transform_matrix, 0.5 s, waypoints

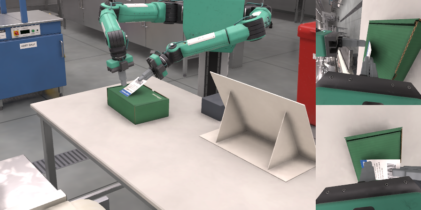R 700 -335 126, -13 11 -99, -70 69 16, 0. L 668 -262 136, 60 -62 -50, -35 36 -87, 0. Base. Camera 2431 200 759, -90 -20 -38, -22 98 1
right matrix: -0.701 -0.702 -0.127 0.700 -0.713 0.693 0.106 -0.335 0.014 0.165 -0.986 0.126; gripper: 0.000
left matrix: -0.717 -0.348 0.604 0.668 -0.697 0.358 -0.621 -0.262 -0.001 -0.866 -0.500 0.136; gripper: 0.000
base: 0.000 0.000 0.000

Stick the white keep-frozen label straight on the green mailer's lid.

right matrix: -0.701 -0.702 -0.126 0.721 -0.713 0.693 0.106 -0.314 0.013 0.164 -0.986 0.106; gripper: 0.001
left matrix: -0.717 -0.351 0.602 0.661 -0.697 0.356 -0.623 -0.254 0.004 -0.866 -0.500 0.107
